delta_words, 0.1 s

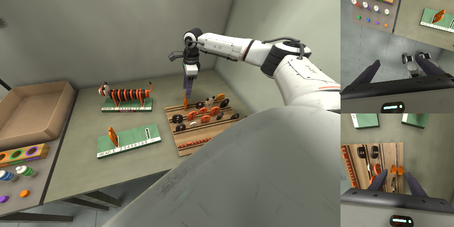R 88 444 539, 0 100 0, -7 0 100, 69. L -399 243 -20, 0 100 0, 79 0 61, 128. Base. Head -38 49. Camera 587, 0 76 65, 100 0 0

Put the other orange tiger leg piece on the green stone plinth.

R right 1 down 19 away 1 L right 0 B500500500
